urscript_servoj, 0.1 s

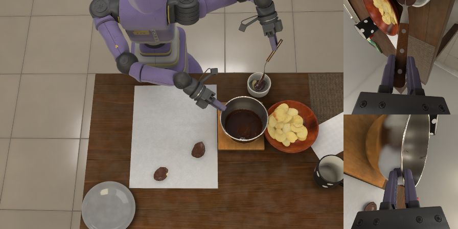R joints 97 -20 -80 56 -123 35 -67, 445 296 121, 42 80 -43, 20 38 90, 10. L joints 127 125 -68 113 -93 88 -117, 229 488 188, 68 28 -68, -74 27 -62, 17. Torso joints 167. Camera 1113 272 1762, -36 -9 -93, -4 100 -8
servoj([1.6865, -0.3545, -1.3937, 0.9823, -2.1396, 0.6055, -1.1632]) # right
rq_move(217) # right
servoj([2.2198, 2.1885, -1.1801, 1.9643, -1.6237, 1.5301, -2.0403]) # left
rq_move(192) # left
set_torso([0.167])

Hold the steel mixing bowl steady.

servoj([1.6836, -0.3623, -1.3972, 0.9683, -2.1319, 0.6047, -1.1732]) # right
rq_move(221) # right
servoj([2.2195, 2.1876, -1.1793, 1.9629, -1.6234, 1.5304, -2.0406]) # left
rq_move(254) # left
